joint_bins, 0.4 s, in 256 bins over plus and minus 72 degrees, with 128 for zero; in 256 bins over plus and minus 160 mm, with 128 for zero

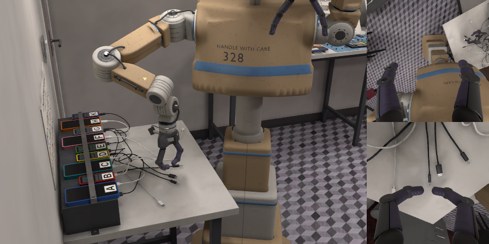R joints 72 45 -105 122 -70 -27 16, 259 -265 67, 2 4 -100, -85 53 0, 15, tips 0 -16 130, 0 15 131. L joints 169 6 -117 94 -74 77 -102, 255 125 559, 0 0 -100, 0 -100 0, 126, tips 0 75 146, 0 -74 147. Torso joints 617. Base. Camera 1510 -17 870, -89 -14 -44, -15 99 -2

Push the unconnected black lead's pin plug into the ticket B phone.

125 126 127 126 130 126 119 29 128 128 128 128 128 128 128 128 128 128 128 128 128 255 128 128 128 128 128 128 128 128 128 128
